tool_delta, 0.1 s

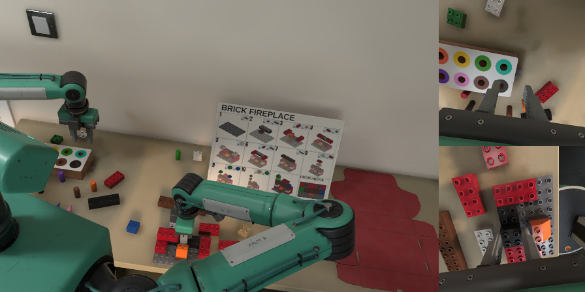R 6 969 636, -1 100 0, -9 0 -100, 30. L -352 885 924, -1 100 0, 100 1 -9, 39. Base. Camera 1012, 8 68 73, 99 -11 0

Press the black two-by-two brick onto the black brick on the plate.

R500500501500500500470 L501501500 B500500500
